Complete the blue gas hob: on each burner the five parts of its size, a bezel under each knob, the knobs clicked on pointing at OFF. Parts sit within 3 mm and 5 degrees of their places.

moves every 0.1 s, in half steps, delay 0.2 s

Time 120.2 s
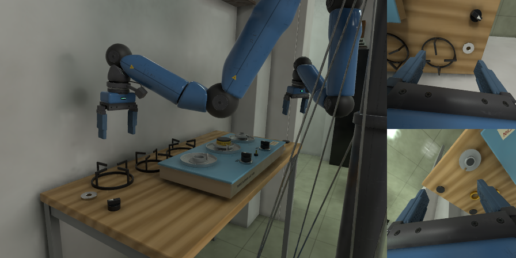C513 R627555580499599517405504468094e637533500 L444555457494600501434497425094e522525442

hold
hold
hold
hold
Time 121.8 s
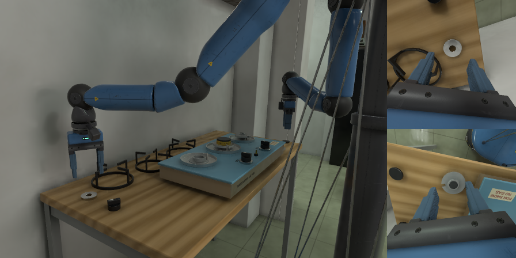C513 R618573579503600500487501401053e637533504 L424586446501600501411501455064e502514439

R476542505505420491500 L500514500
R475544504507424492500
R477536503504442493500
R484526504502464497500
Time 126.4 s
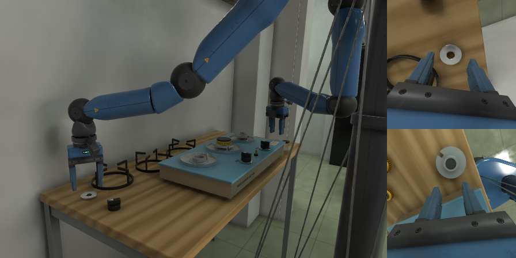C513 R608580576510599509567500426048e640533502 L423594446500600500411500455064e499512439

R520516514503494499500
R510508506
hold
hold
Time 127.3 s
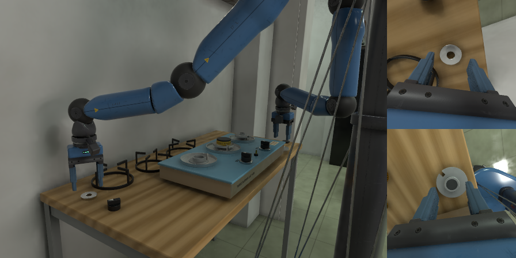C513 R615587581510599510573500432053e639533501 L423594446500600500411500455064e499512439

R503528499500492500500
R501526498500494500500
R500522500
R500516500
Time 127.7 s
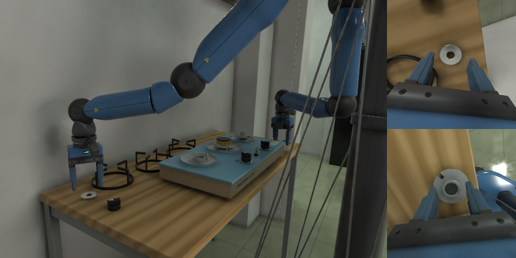C513 R615593581509599511577500436053e639533500 L423594446500600500411500455064e499512439

R500508500
R500502500
hold
R500500500500500500473
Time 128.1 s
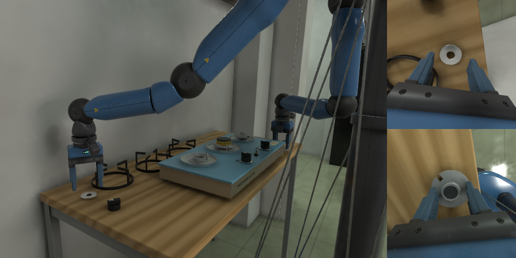C513 R615597581509599511578500437053e639533500 L423594446500600500411500455064e499512439

hold
hold
hold
hold
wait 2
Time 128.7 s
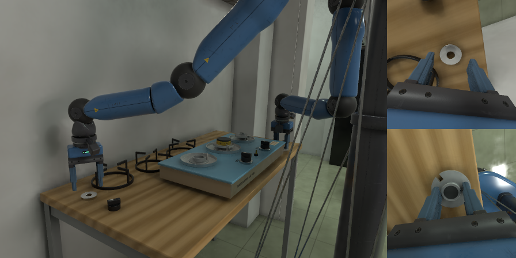C513 R615597581509599511578500437036e639533500 L423594446500600500411500455064e499512439

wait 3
R500486500
R498468499
R492442493500504500500
R487418487500510500500
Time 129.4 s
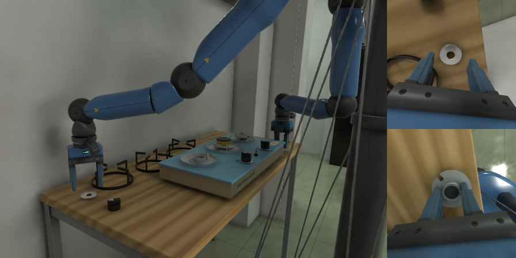C513 R615596581509599511578500437035e639533500 L423594446500600500411500455064e499512439

R477410480500514500500
R465414472497518501500
R443434455497520501500
R422456440500524500500
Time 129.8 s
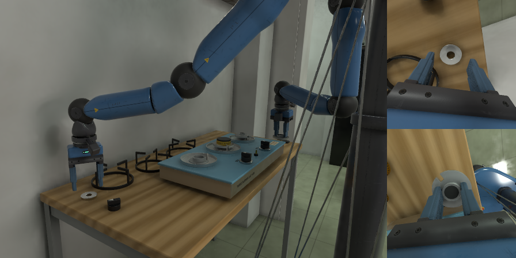C513 R612580578509599511574500432035e640533500 L423594446500600500411500455064e499512439

R407466429504528505500
R399468424505530512500
R396474420504534516500
R396482420503536518500
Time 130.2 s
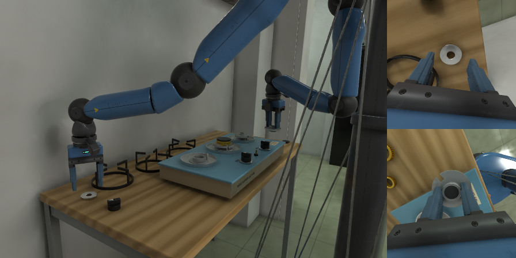C513 R596569566510599510560502420035e641533503 L423594446500600500411500455064e499512439

R395486419500536519500
R392488420496536519500
R393490418491536515500
R394490416487536513500
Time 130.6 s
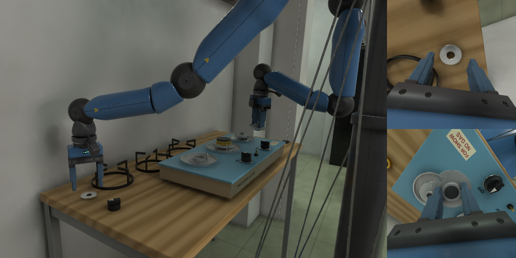C513 R573564548501599512536511407035e639534507 L423594446500600500411500455064e499512439

R397494416487536511500
R397498416487534506500
R397498416487534499500
R397498416488534493500
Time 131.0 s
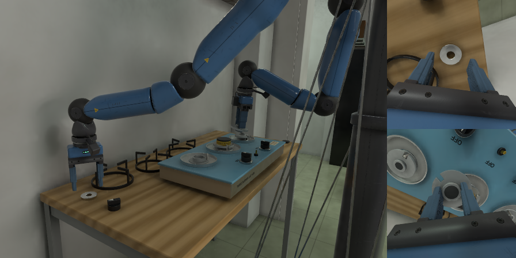C513 R550562530494600506509507401035e627533511 L423594446500600500411500455064e499512439

R398500417488532488500
R400502418490530485500
R407506422495526481500
R414512426498524480500
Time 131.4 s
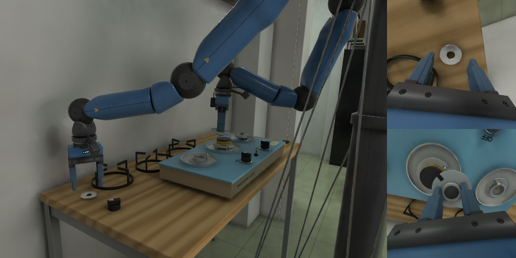C513 R528562512500600499484499401035e604528510 L423594446500600500411500455064e499512439

R419516433498520487500
R425516439499516495500
R443514455500512500500
R463510471499506502500
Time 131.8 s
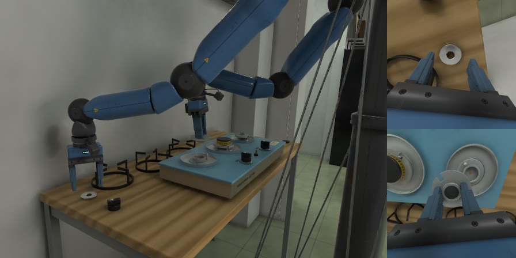C513 R509565496513599495466500406035e581515505 L423594446500600500411500455064e499512439

R481506484499504502500
hold
hold
hold
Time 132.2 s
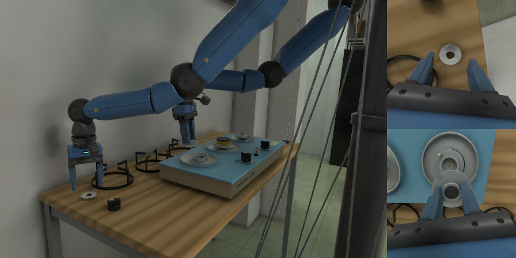C513 R500568489513599494460500408035e572507502 L423594446500600500411500455064e499512439

R516506493 L500504500
R530512488 L502508501
R539516486 L503512499
R536518486 L503514499
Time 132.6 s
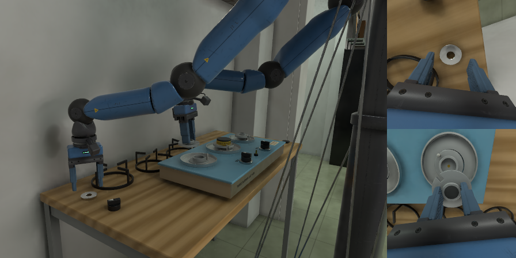C513 R501568488513599494460500408035e573508501 L423595446500600500411500455064e499511439

R528520489 L502514501
R518522492 L502514501
R509522496 L502512501
R503520499 L500512500
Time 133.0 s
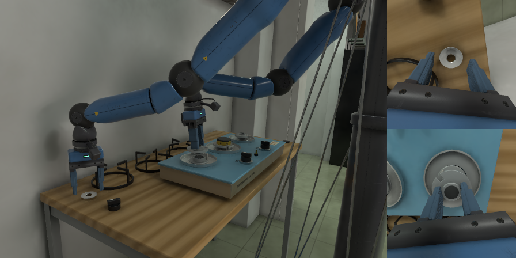C513 R508572485513599494460500408035e580514501 L424598446500600500411500455064e498510439

R500516500 L500514500
R502514501 L500514500
hold
hold
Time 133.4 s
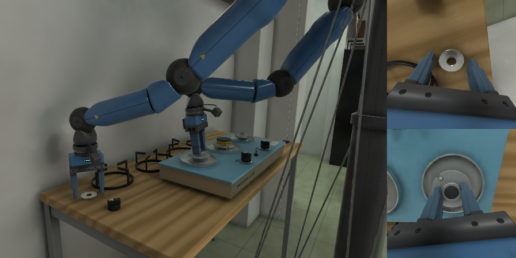C513 R509577485513599494460500408035e581515501 L424601446500600500411500455064e496509440

hold
R500500500500500500512 L503500499500500500473
hold
hold
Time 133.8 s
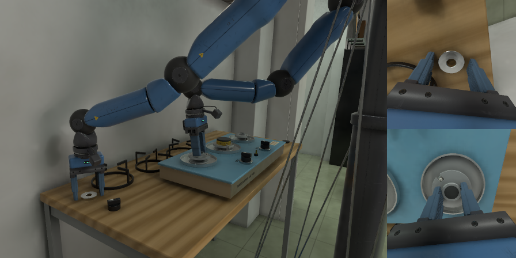C513 R509578485513599494460500408035e581515501 L424602446500600500411500455064e495508440

hold
hold
hold
hold
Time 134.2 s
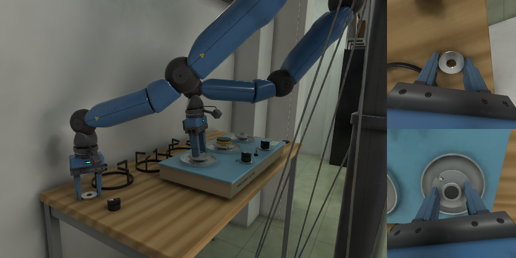C513 R509578485513599494460500408047e581515501 L424602446500600500411500455047e495508440

hold
R502486501 L500486500
R504472505500500500519 L502468501
R512462519 L509444505
R524458535 L520424509
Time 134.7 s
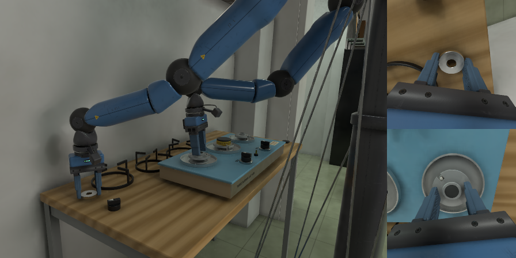C513 R510576485513599494460500408047e581515501 L424600446500600500411500455047e496509439

R541468564502500501500 L536420517
R555480591502500504500 L553428524
R564488608500500507500 L579448535
R565492613501500510500 L602468547
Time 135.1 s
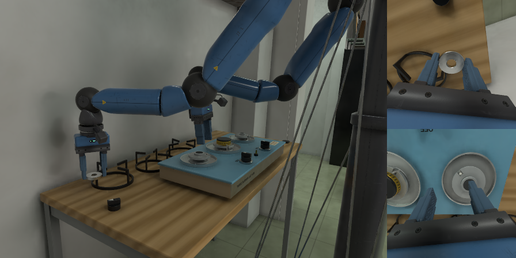C513 R516569496512599495460500408066e587519504 L430584449500600500411500455047e507518440

R567496614504500509500 L616478552
R567500614505500508500 L618480551
R567502614506500506500 L618480551
R567502614506500506500 L619480554
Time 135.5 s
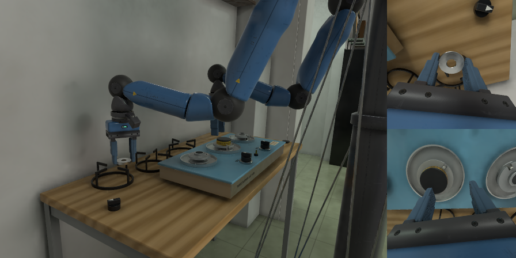C513 R530567521504600496460498408066e603528513 L452577459500600500411500455047e526528441

R567504614 L619480554
R569506615 L619480554
R569506615503500502500 L621484555
R567508614504500505500 L619490554
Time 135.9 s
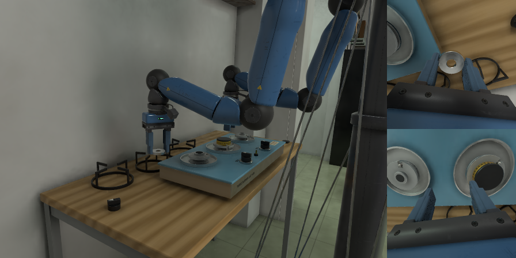C513 R545567546501600498460499408066e615531517 L478572471500600500411500455047e546533439

R567510614506500506500 L619496554
R567510614506500506500 L621498555
R565514613506500506500 L621500555
R564520615506500506500 L621502555
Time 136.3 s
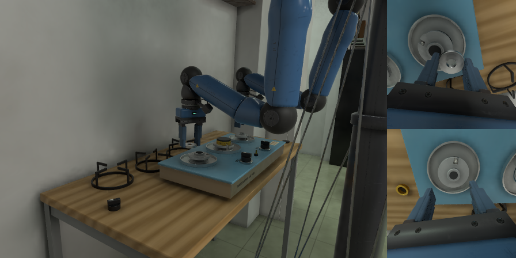C513 R560569571496600501460499408066e621532521 L504570483500600500411499455047e560534433

R562534611504500505500 L621504555
R561550608503500506500 L621508555
R561558606504500505500 L621510555
R560558603504500505500 L619510554
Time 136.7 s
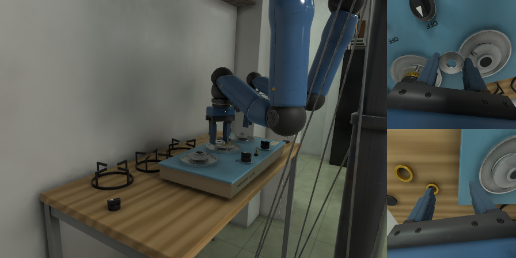C513 R574575595492600503460499408066e623531527 L531570495499600500411499455047e563533425

R553554594504500505500 L608512550
R545546580 L593512543
R534532557503500502500 L567512533
R521520536 L540510519
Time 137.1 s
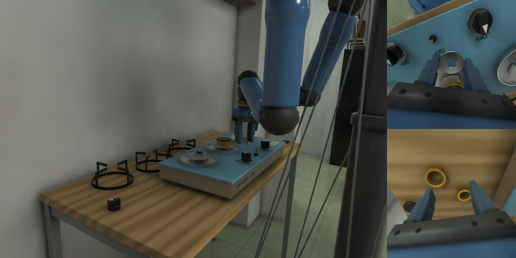C513 R587587616488599504460499408066e623528538 L555572506499600500411499455047e559533428

R509510517 L518506508
hold
hold
R499508497 L507510488
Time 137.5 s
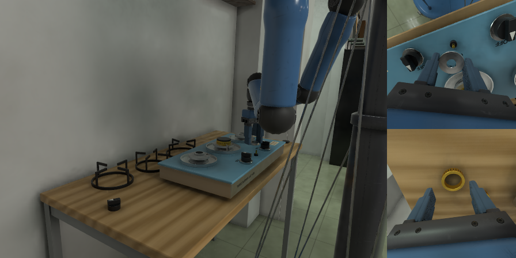C513 R591591623487599505460500408066e624526544 L563574509500600500411500455047e558534432

R499518497 L513524478
R500522496 L512532477
R499522495 L508534482
R498522496 L504528489
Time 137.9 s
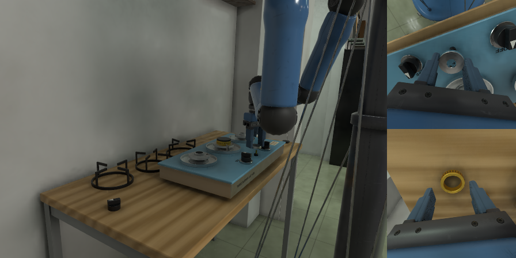C513 R591594623487599506460500408066e624526544 L564578506500600500411500455047e558534429

R498522499 L502520497
R500518500 L500514500
R500516500 L500510500
L500506500
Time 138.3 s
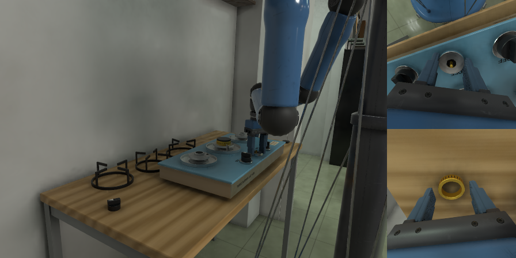C513 R590599622487599506460500408066e623526544 L565583504500600500411500455047e558533425

R500502500
R500500500500500500473 L500500500500500500513
hold
hold
hold
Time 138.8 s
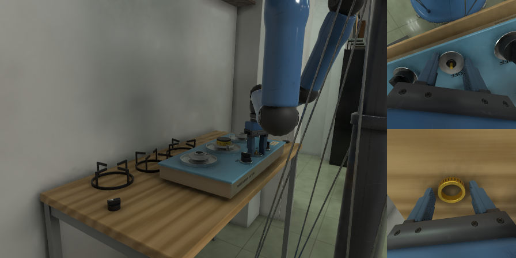C513 R590601622487599506460500408066e623526545 L565584504500600500411500455047e558533425

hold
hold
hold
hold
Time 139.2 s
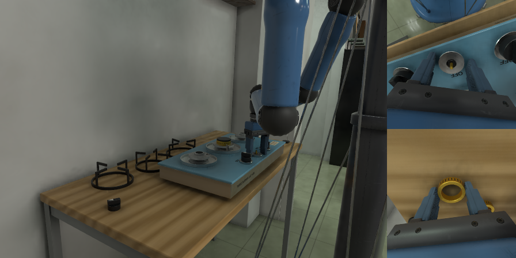C513 R590601622487599505460500408050e623526545 L565584504500600500411500455060e558533425

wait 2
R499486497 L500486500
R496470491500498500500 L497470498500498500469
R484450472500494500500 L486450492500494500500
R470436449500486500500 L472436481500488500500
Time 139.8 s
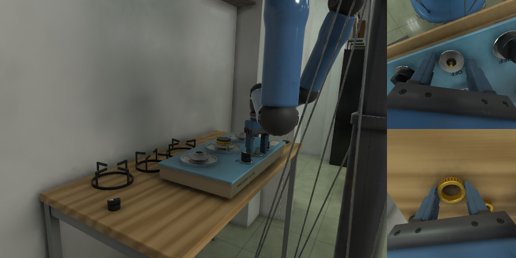C513 R590598622487599506460500408050e623526544 L565582504500600500411500455060e558533425

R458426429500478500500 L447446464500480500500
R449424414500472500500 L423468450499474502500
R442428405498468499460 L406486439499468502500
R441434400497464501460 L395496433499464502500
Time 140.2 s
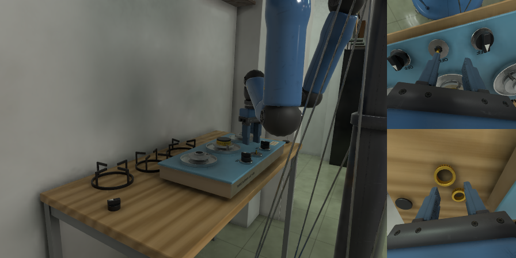C513 R583584609487599505472501404040e624529536 L556571499501600500417501445037e559533423

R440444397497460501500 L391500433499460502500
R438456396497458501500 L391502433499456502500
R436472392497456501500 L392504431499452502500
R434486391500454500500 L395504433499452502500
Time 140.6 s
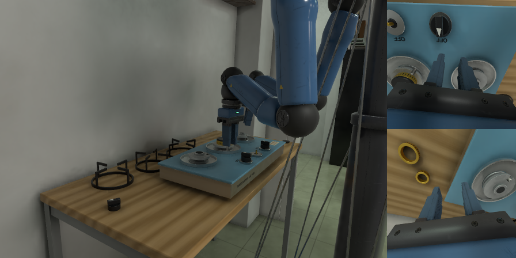C513 R570570587486599501500501400032e624531526 L533570484501600500436501423029e566531415

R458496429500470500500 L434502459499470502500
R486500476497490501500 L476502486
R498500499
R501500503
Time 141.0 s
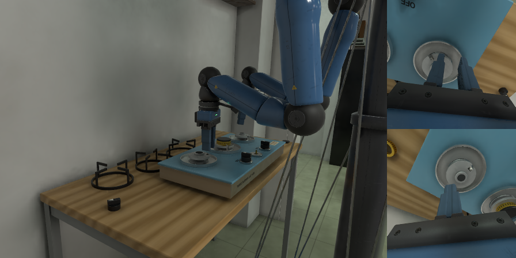C513 R559567569487599497525501403000e624532520 L516570473501600501459501409029e573532421

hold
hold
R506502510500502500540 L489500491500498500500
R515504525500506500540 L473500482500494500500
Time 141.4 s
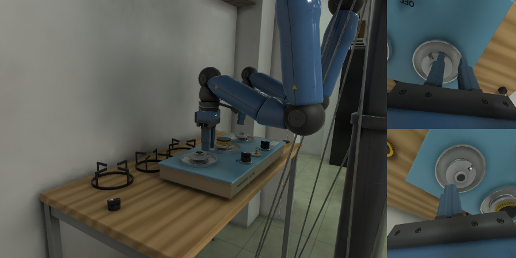C513 R560567570487599496525500403000e624532520 L516570474500600500459500409029e573532421

R529508550501514498540 L452502471500486500500
R541514573502522497540 L431504459500478500500
R551520591500532496540 L411510447500468500500
R560528603500542496534 L398520437499460502500
